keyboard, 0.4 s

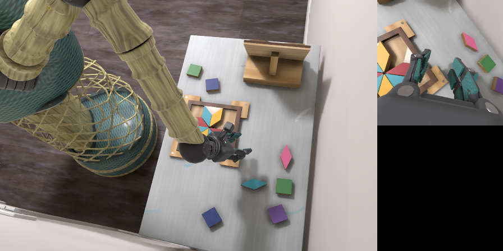R -4 997 332, 50 82 27, 46 0 -89, 53. Camera 1077, -15 91 38, 99 17 0

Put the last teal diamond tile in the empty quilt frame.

> d38 f4 s82 e3 l1
